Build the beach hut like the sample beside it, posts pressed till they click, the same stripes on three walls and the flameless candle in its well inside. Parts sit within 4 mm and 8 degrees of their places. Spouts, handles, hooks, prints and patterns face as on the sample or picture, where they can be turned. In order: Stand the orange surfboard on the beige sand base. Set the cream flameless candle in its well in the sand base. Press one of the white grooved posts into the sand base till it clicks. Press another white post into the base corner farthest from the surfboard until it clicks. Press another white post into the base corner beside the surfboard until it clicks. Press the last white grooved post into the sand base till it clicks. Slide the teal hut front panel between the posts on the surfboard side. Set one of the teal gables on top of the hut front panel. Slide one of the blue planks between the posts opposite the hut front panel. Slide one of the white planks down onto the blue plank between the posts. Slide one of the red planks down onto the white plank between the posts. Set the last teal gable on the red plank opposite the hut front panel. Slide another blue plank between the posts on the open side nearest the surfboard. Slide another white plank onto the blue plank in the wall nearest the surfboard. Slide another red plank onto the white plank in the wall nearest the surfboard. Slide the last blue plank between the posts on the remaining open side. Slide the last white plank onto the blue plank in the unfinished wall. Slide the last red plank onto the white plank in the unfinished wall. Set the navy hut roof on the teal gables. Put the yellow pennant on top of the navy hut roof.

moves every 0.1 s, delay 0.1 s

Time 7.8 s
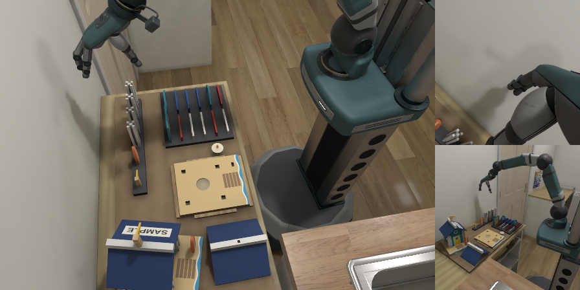C556 R437633391500600501403500475096t515488623i521606624m504606625e549567422

hold
R500498500
R500492500e500492500
R500485500e500484500
R500478500e500479500
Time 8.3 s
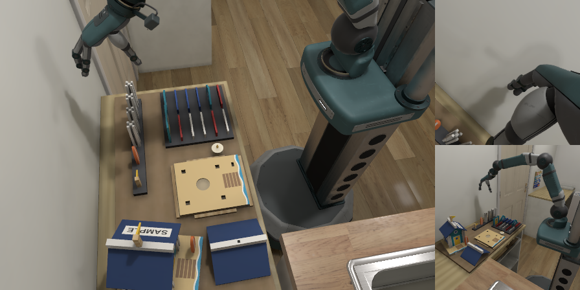C556 R437630391500600501403500475096t515488623i521606624m504606625e549563422

R500474500e501478500
R500474500e501478500
R500476500e500479500
R500479500e500479500
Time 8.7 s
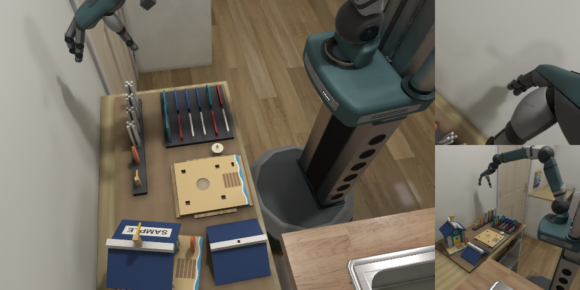C556 R437619391500600501403500475096t515488623i521606624m504606625e549554422

R500480500e500479500
R500480500e500479500
R500480500e500479500
R500480500e500479500
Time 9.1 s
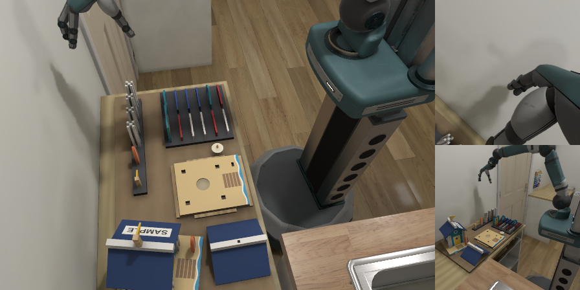C556 R437610391500600501403500475096t515488623i521606624m504606625e549545422

R500480501e500479500
R500483501e500479500
R500489500e499483500
hold
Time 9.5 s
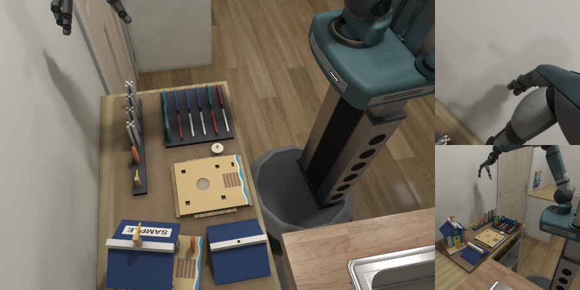C556 R437603391500600501403500475096t515488623i521606624m504606625e549537422

R500499500
hold
hold
hold
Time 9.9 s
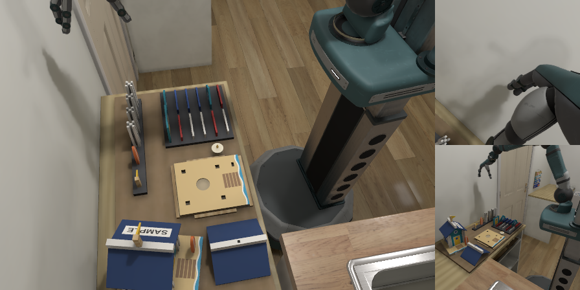C556 R437603391500600501403500475096t515488623i521606624m504606625e549536422

B500500501
B500500506
B501500515
B502500526
R500500499 B503500535
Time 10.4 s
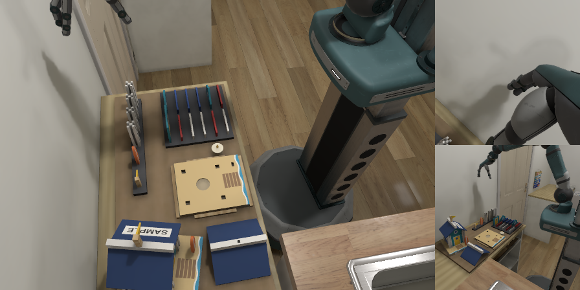C556 R438603386500600501404500473096t515488623i521606624m504606625e549536420

R500500498 B503500543
B503500550
B504500557
B504500564
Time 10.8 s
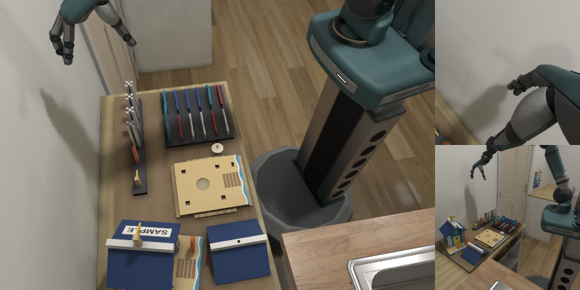C556 R445603364500600500408500460096t515488623i521606624m504606625e551536412

R500500499 B505500569
B505500574
B505500578
B505500581
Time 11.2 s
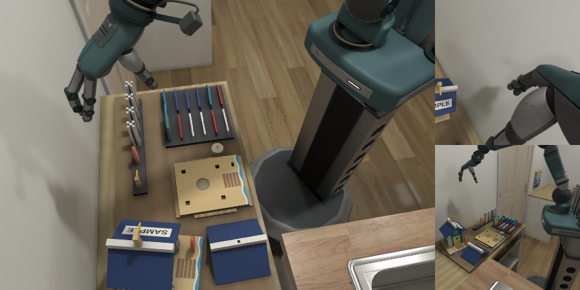C556 R461603332500600500419500442096t515488623i521606624m504606625e555536401

B506500583
R501500500 B506500584
B506500584
B506500583
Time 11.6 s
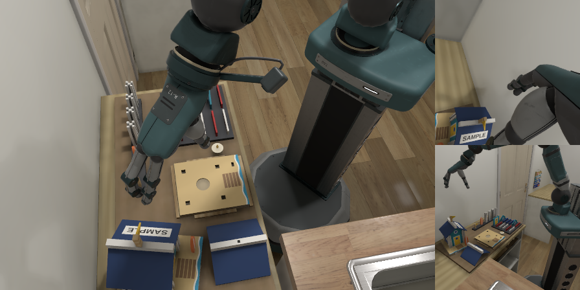C556 R489603300500600500435500424096t515488623i521606624m504606625e563536390

B505500581
B505500578
B505500573
B505500568
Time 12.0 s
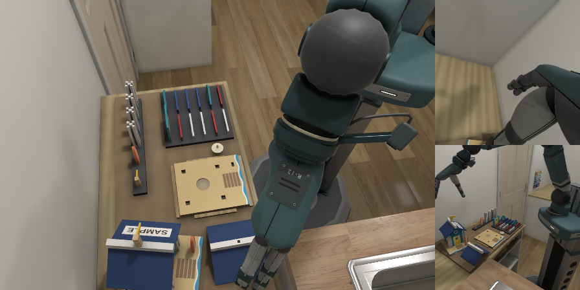C556 R522603277500600500455500411096t515488623i521606624m504606625e572536381

R499500500 B504500561
B504500555
B504500547
B503500539
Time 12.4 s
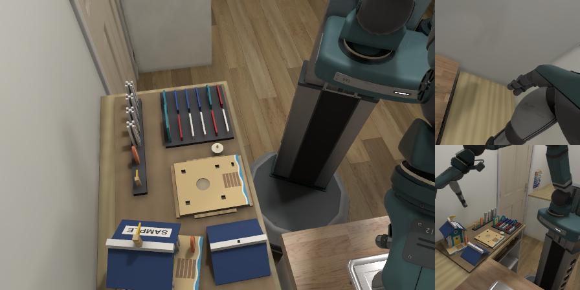C556 R549603265499600500471500404096t515488623i521606624m504606625e580536376

B502500530
R499499501 B502500521
R499499501 B501500512
R499500500 B499500507
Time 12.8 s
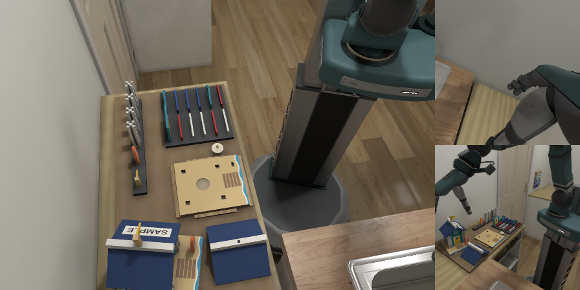C556 R562603261499600500479500402096t515488623i521606624m504606625e584536375

B494500513
B487500528
R502499501 B480499545
B474499557
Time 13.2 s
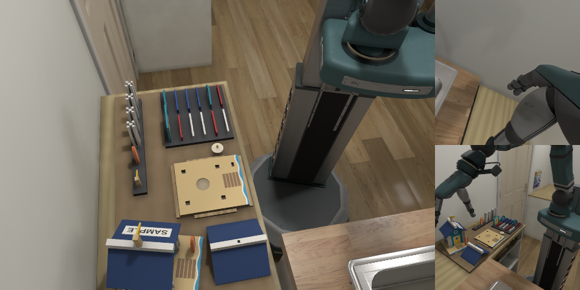C556 R573603262500600500485500401096t515488623i521606624m504606625e589536379

R501499502 B471498564
B470498567
R500499500 B470498565
B473499557
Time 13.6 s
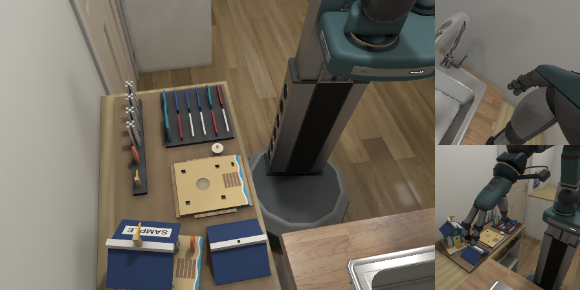C556 R607603274499600500505500400096t515488623i521606624m504606625e600536391

B478499548
R499501499 B485499535
R499502498 B493500518
R499501498
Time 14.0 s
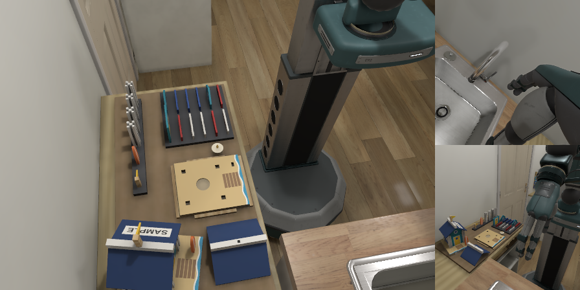C556 R628603285499600500518500402096t515488623i521606624m504606625e605536399

hold
hold
R500499502
hold
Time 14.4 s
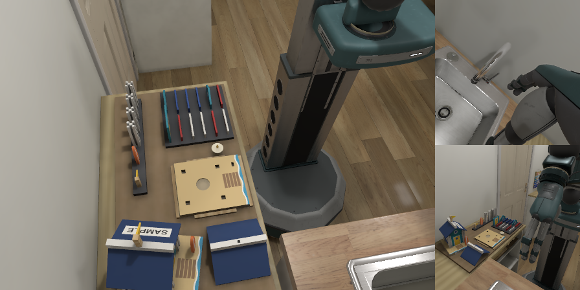C556 R628603284499600500517500402096t515488623i521606624m504606625e605536399

hold
hold
hold
R493503504500501500500t500502501i500498501m500498500
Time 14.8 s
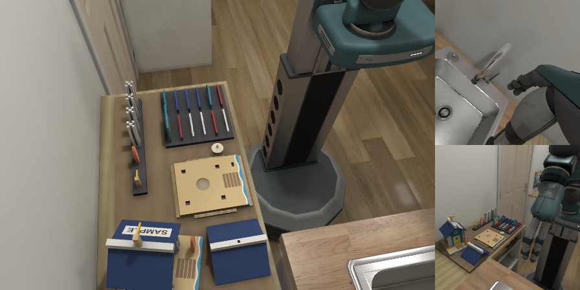C556 R628603285499600500517500402096t515488623i521606624m504606625e605536399

R484506508500503500500t500512501i500488501m500488500
R472511514500506499500t500511501
R463515519500508499500t500513500i500488500m500488500
R456518522501510499500t500511500i500489500m500488500
